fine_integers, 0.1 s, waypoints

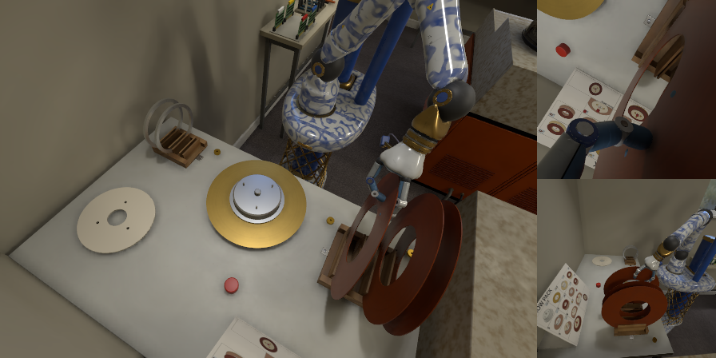R 485 282 306, 45 -10 -89, 5 100 -8, 60, tips 0 15 126, 39 30 146, -39 31 147. Base. Camera 887 161 810, -53 -20 -82, -46 88 8
48518,28176,30589,415,26644,-1289,6022,0,1533,12620,3943,2997,14585,-3892,3055,14674,0,0,0

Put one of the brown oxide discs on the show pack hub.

48516,28157,33075,416,26597,-1300,6075,0,2663,11181,3920,2097,14587,-3887,2045,14661,-24,-20,-1
